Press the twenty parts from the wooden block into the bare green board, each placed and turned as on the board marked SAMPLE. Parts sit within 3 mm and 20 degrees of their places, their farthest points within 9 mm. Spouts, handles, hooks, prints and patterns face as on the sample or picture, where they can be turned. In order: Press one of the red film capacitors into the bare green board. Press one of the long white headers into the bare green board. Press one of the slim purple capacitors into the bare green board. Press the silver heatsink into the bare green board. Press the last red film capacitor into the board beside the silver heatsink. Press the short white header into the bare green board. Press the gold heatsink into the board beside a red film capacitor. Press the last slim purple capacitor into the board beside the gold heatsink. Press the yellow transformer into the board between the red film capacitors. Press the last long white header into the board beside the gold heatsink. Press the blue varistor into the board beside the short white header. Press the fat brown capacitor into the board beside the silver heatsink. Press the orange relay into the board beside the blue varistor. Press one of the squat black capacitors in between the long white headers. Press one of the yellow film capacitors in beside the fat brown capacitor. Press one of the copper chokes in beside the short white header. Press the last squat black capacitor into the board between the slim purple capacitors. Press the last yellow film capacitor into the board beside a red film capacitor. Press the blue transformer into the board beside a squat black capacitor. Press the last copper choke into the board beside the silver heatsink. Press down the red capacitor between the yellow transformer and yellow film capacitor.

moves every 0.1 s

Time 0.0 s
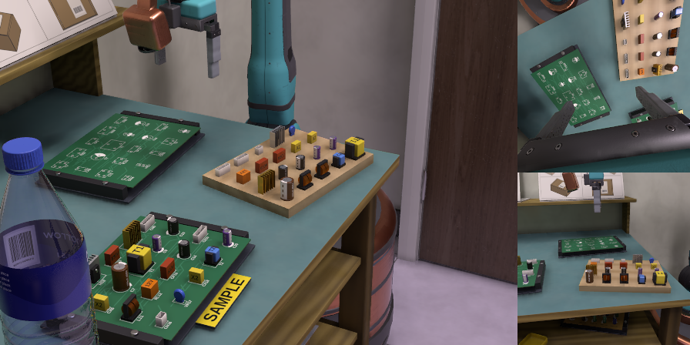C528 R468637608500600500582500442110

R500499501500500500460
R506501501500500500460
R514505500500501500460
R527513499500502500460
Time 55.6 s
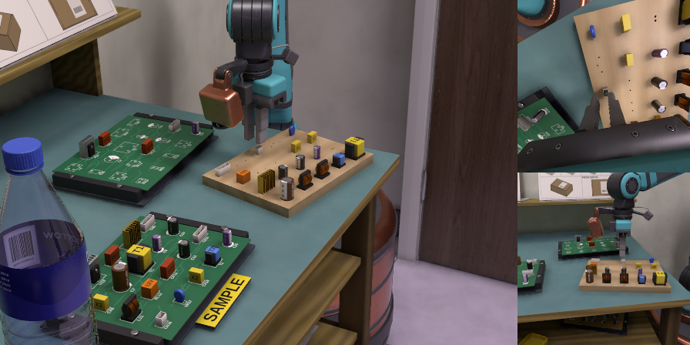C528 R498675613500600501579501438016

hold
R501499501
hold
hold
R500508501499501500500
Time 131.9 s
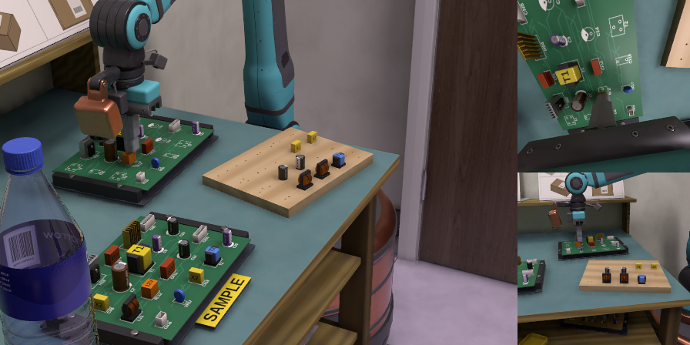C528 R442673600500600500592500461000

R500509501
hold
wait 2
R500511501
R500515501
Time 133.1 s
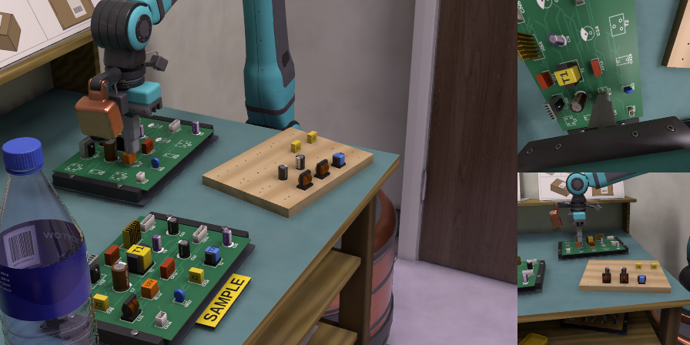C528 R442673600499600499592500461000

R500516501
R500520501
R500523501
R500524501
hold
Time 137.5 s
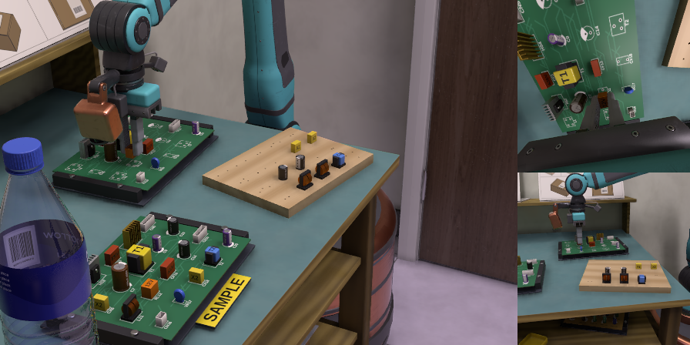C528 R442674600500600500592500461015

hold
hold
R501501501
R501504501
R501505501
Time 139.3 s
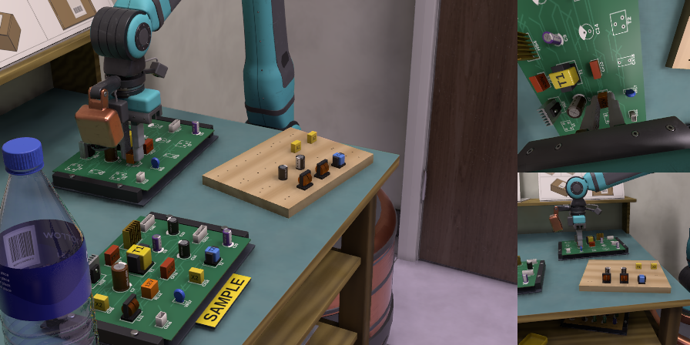C528 R442676600500600500592500461015

R501509503504500499500
R502509504506500498500
R501509504506500498500
R501509502501500499500
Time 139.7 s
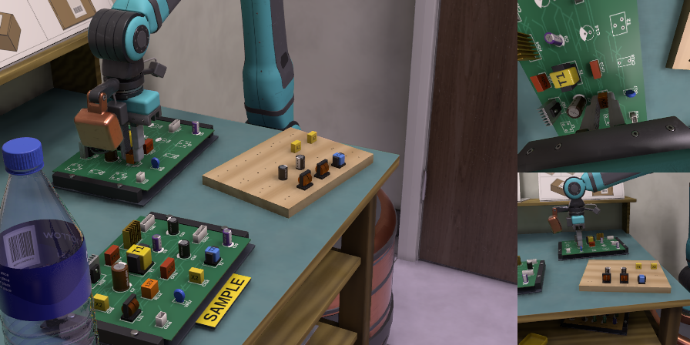C528 R442677600501600503592500461015

R500509500496500501500
R499509499492500503500
R499509497492500504500
R499509499497500502500
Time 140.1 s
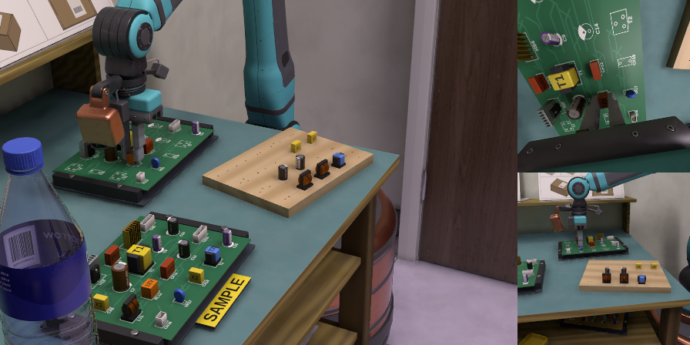C528 R442677600499600497592500461015

R500508500502500500500
R500508501504500498500
hold
hold
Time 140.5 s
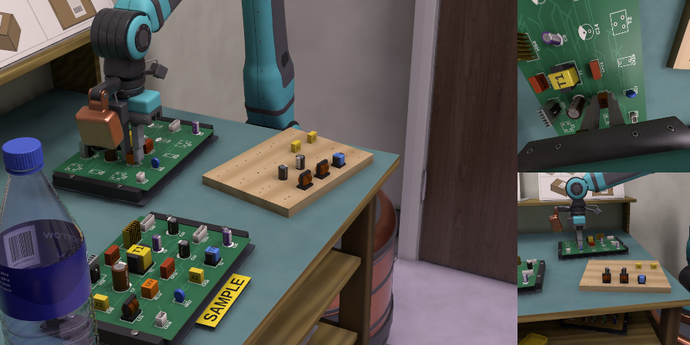C528 R442677600500600500592500461015

hold
R500503501
R500499501
hold
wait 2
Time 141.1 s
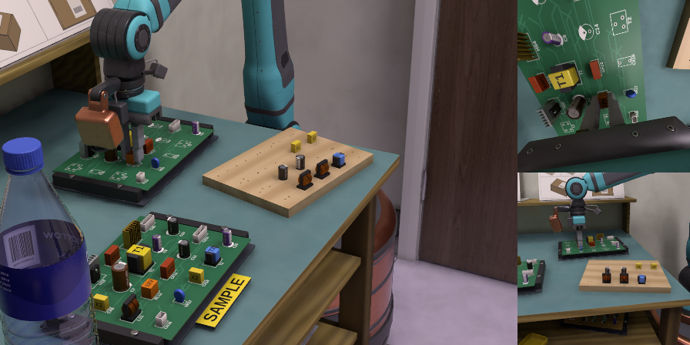C528 R442677600501600500592500461015

R500499501500500501510
R500499501500500501507
R500497501
R501491501
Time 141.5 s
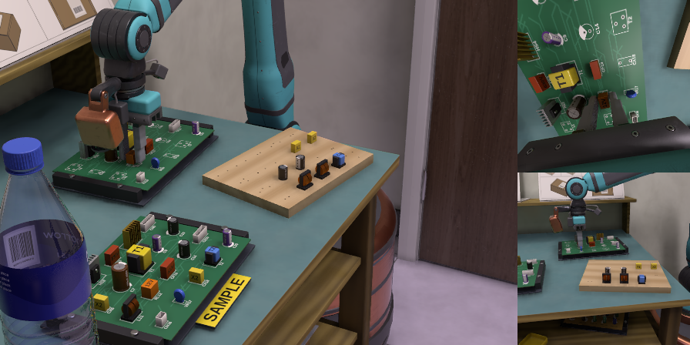C528 R442677600500600500592500461022

R500486500
R501483500
R500484500
hold
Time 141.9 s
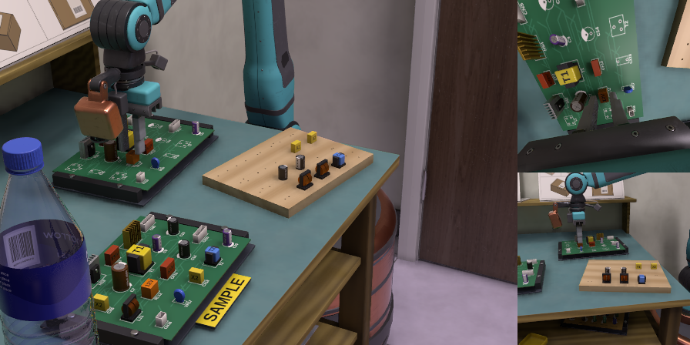C528 R442672600500600500592500461022

R500494501
hold
R500498501500500500478
hold
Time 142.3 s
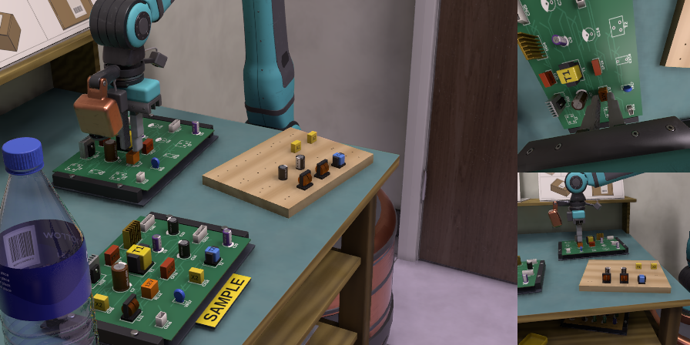C528 R442671600500600500592500461003

hold
R501499501
R501500501
R501502501
R500504501
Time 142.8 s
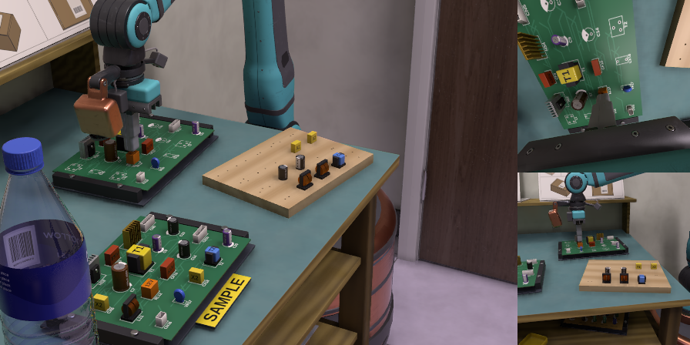C528 R442672600500600500592500461000

R500508501
R500510501
R500509501
hold
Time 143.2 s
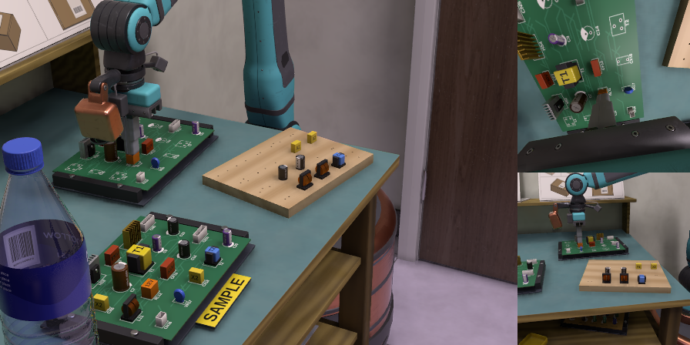C528 R442673600499600500592500461000

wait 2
R500509501
R500513501
R500516501
R500519501
R500519501
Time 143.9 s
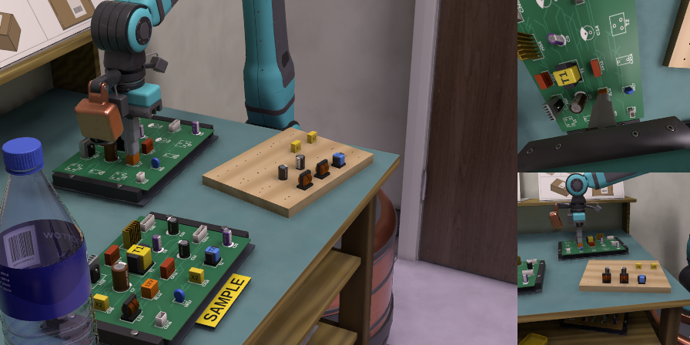C528 R442674600499600499592500461000

R500519501
R500499500500500500510
R500499500500500500505
hold
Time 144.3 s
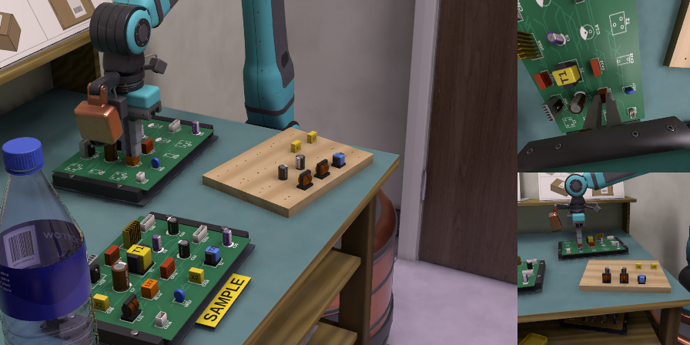C528 R442674600500600500592500461009

hold
hold
R500501503
R500502503
R500503504
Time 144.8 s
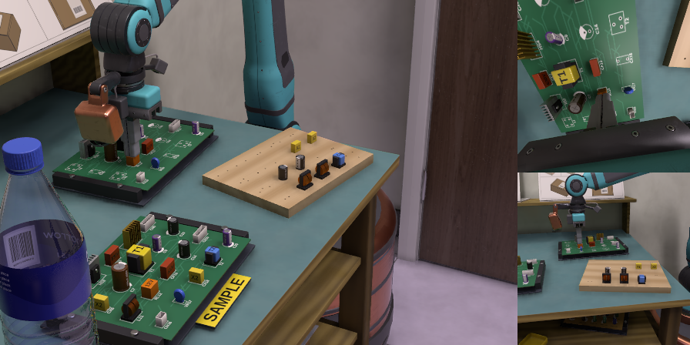C528 R442674600500600499592500461000

hold
hold
R500500503
R500497503
R500493503
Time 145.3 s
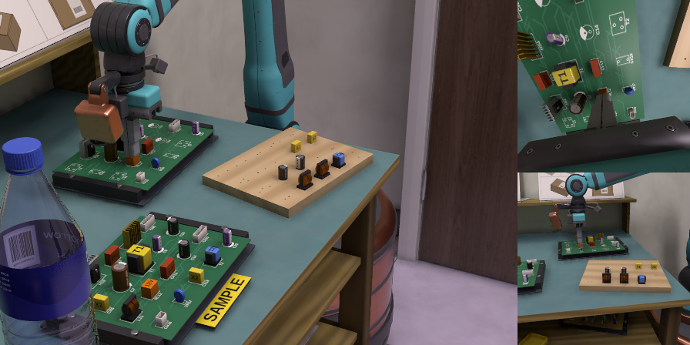C528 R442674600500600500592500461000

R502489503500499500500
R509487501500495500500
R519487500500490500500
R534488499500485500500
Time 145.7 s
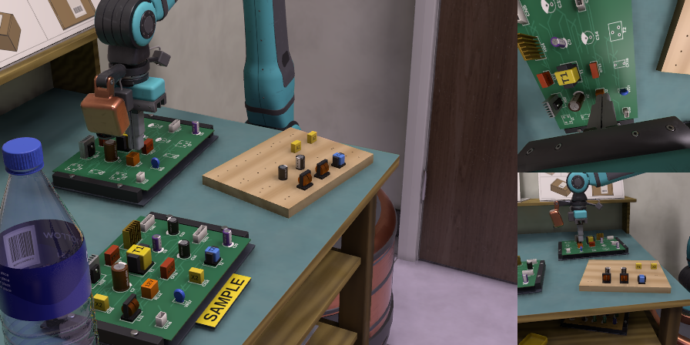C528 R444671600500600500594500465000

R548489498500481500522
R560491498500480500500
R568493498500479500500
R571496498500479500500
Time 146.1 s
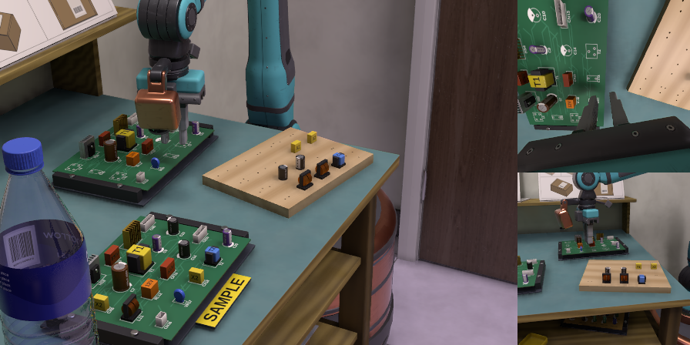C528 R465668600499600500599501489022

R573498498500478500500
R573500497499479500500
R573503497500479499500
R572504497500479499500
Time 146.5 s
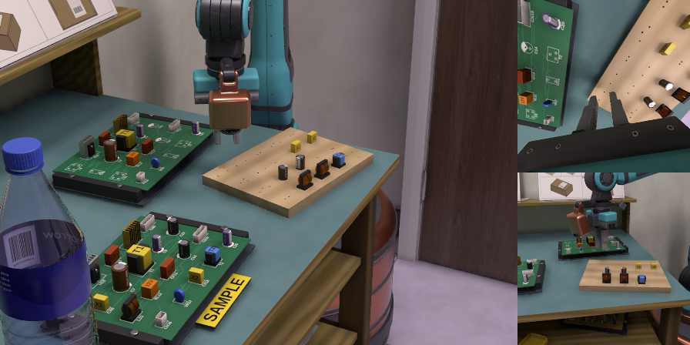C528 R488669599499600500599501513022

R571505497500479499500
R569507498500478499500
R563508498500479499500
R552509499500479499500
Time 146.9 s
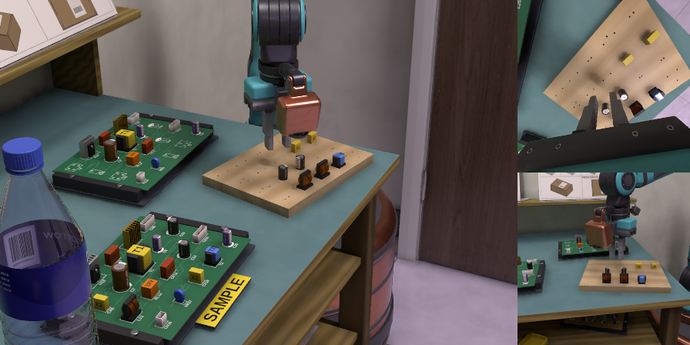C528 R508671598499600500594501534022

R539509499500480499500
R523506500500485499500
hold
hold
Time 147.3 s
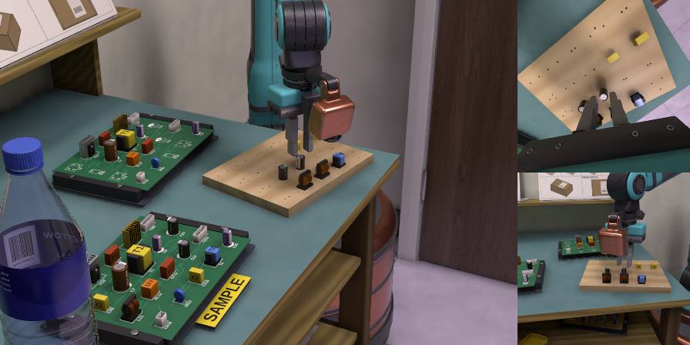C528 R518674598499600500586501551022

hold
hold
R500506501
R500513500
R500517500
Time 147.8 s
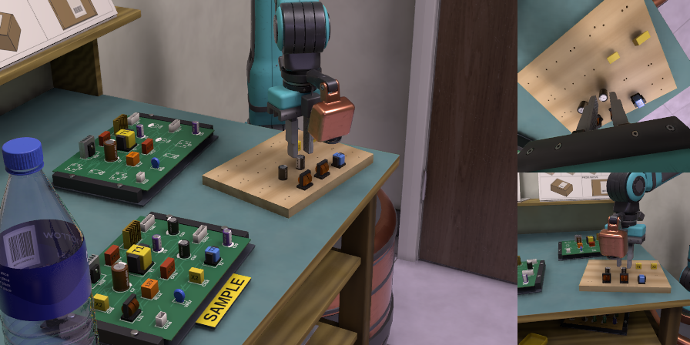C528 R518675598500600500586500551022

R500516500
R499511501
hold
hold
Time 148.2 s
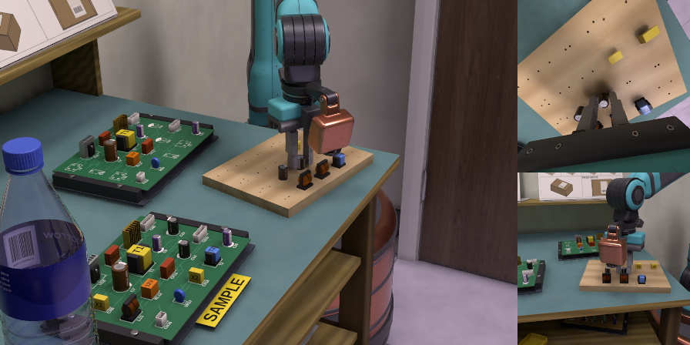C528 R518680598500600500586500551022

R500499501
R500499501499500500478
hold
hold
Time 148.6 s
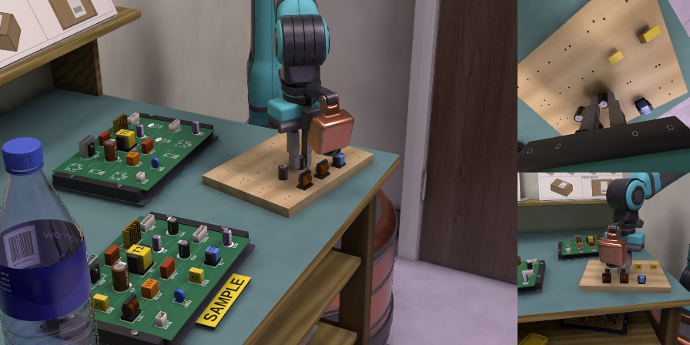C528 R518680598500600499586501551015

hold
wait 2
R500495501
R500490501
R500484501
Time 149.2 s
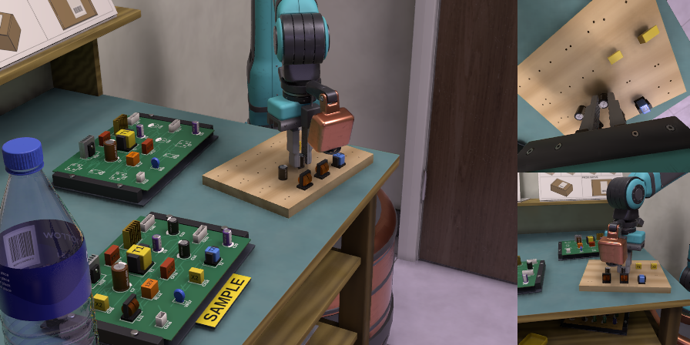C528 R518679598500600499586501551015

R499481502500501500500
R494480506500505500500
R487481510500510500500
R476482517500516500500
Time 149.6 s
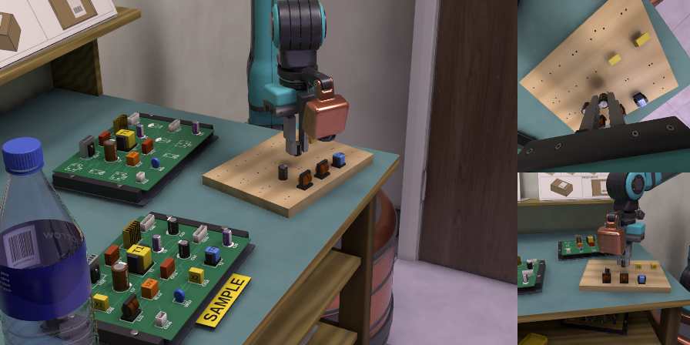C528 R517674599500600499588501547015

R466484524500520500500
R457486529500523500500
R452488532500523500500
R450489534500523501500
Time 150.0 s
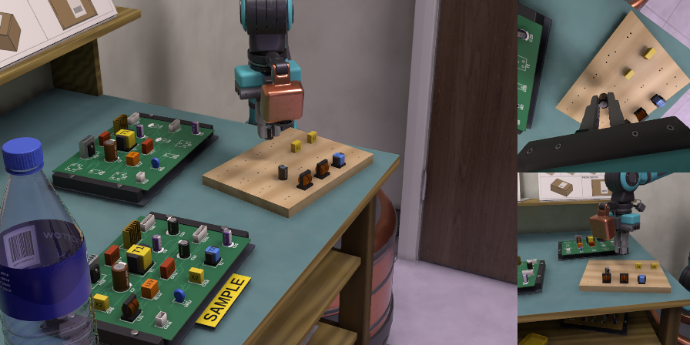C528 R502669608500600499598500522015

R449490534500523501500
R448491535500523501500
R448492535500524500500
R448493535500523500500
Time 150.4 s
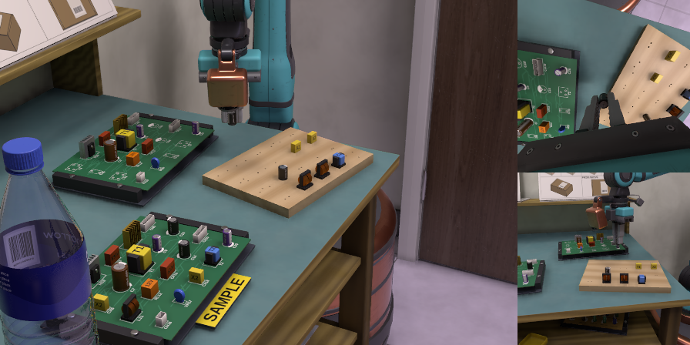C528 R487666617500600499600500499015

R448494534500523501500
R448497534501523501500
R448500534501523501500
R449504534501524501500
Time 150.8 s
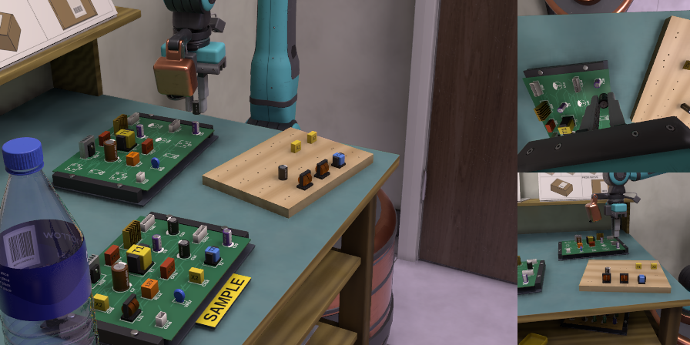C528 R468665629500600499595499469015

R449507534500523501500
R452512532500523501500
R456515529500523501500
R466516523500523501500
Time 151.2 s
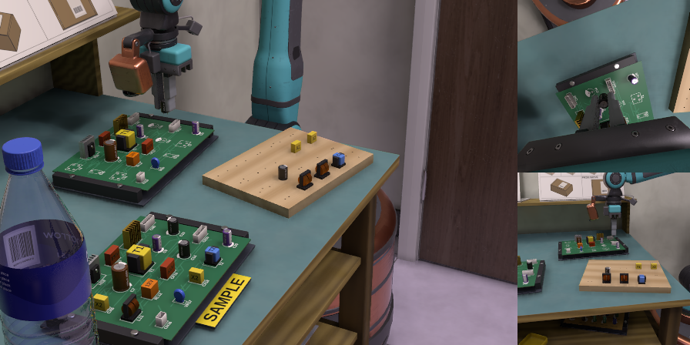C528 R452669638500600499584499445015

R475515516500522501500
R486511509500516500500
hold
hold
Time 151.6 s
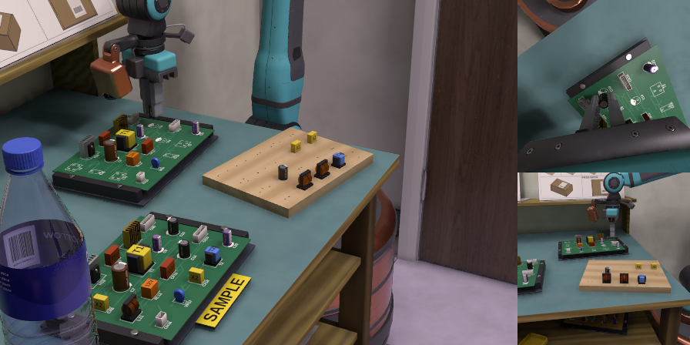C528 R447673641500600499573499432015

hold
R501499501
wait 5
R501502500
R501506500
R501508500
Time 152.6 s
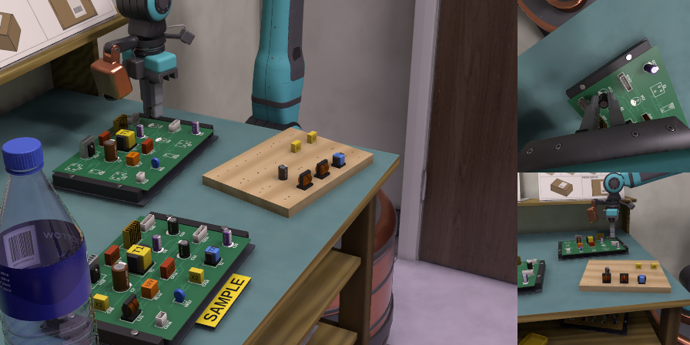C528 R447674641500600499573500432015

R501509501
R501509501
R500509501
R500508501
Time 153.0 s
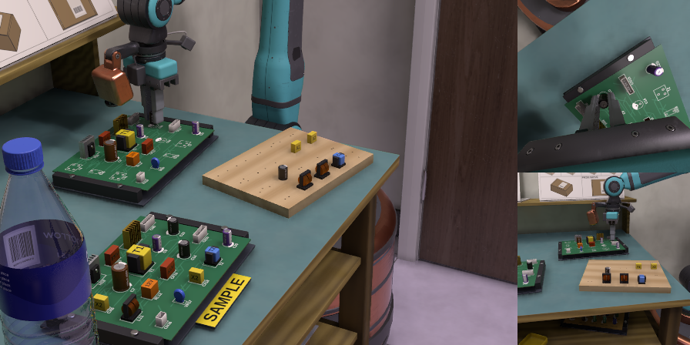C528 R447677641500600499573500432015

R500508501
hold
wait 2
R501502501
R501501501500500500510
